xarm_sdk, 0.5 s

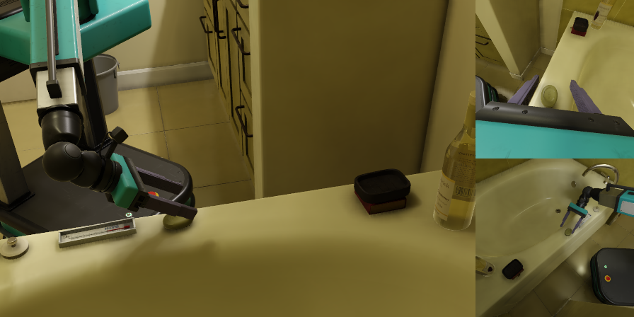R 578 -215 65, 43 66 -61, 84 -55 0, 82. Camera 1225 -916 814, -48 67 -57, 83 56 -4
arm.set_servo_cartesian([577.6, -215.5, 64.6, 179.6, -52.3, 57.2])
arm.set_gripper_position(542)

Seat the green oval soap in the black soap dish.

arm.set_servo_cartesian([558.5, -232.0, 61.8, 180.1, -51.9, 57.3])
